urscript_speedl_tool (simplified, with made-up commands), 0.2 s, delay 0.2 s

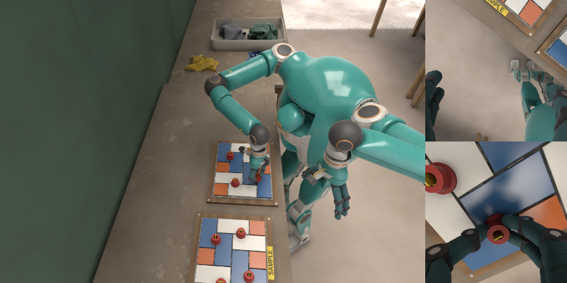R 129 945 705, 1 100 0, 55 0 84, 16, tips 0 -16 145, 12 15 146, -12 19 147. L 279 711 462, 0 100 0, -46 0 89, 126, tips 0 75 145, 12 -74 147, -12 -74 147. Base. Camera 995, -4 72 69, 100 5 0

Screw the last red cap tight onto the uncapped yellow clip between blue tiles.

right: speedl(in_tool([0.006, 0.003, 0.001, -0.01, 0.03, 1.97]), a=5)
right: rq_move(252)
right: set_thumb([0.000, 0.000, 0.000])
right: set_index([0.000, 0.000, 0.000])
right: set_middle([0.000, 0.000, 0.000])
left: speedl(in_tool([0.000, 0.000, 0.000, 0.00, 0.00, 0.00]), a=5)
left: rq_move(0)
left: set_thumb([0.000, 0.000, 0.000])
left: set_index([0.000, 0.000, 0.000])
left: set_middle([0.000, 0.000, 0.000])
set_base([0.000, 0.000, 0.00])
